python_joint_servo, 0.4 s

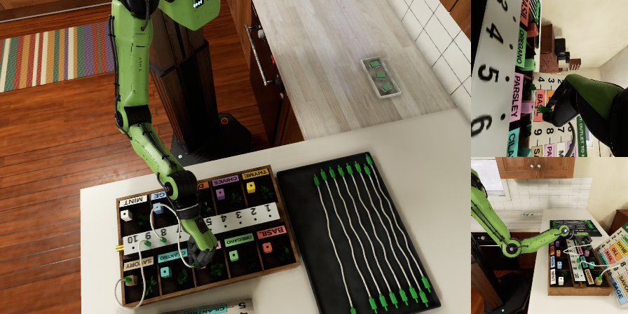R joints 16 33 84 -43 -22, 614 -487 1057, 29 -71 -64, 96 27 13, 1, tips 15 35 124, 16 58 125, 6 45 63, -10 43 55. Torso joints 876. Base. Camera 774 -460 1934, -33 28 -90, 68 73 -2
arm.servo_j([0.282, 0.569, 1.458, -0.749, -0.384])
arm.gripper.move(0.001)
arm.move_thumb(0.015, 0.035, 0.124)
arm.move_index(0.016, 0.058, 0.125)
arm.move_middle(0.006, 0.045, 0.063)
arm.move_ring(-0.010, 0.043, 0.055)
torso.move(0.876)
base.move(0.000, 0.000, 0.000)

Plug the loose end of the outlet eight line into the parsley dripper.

arm.servo_j([0.279, 0.562, 1.443, -0.732, -0.388])
arm.gripper.move(0.000)
arm.move_thumb(0.017, 0.052, 0.118)
arm.move_index(0.019, 0.041, 0.118)
arm.move_middle(0.006, 0.044, 0.063)
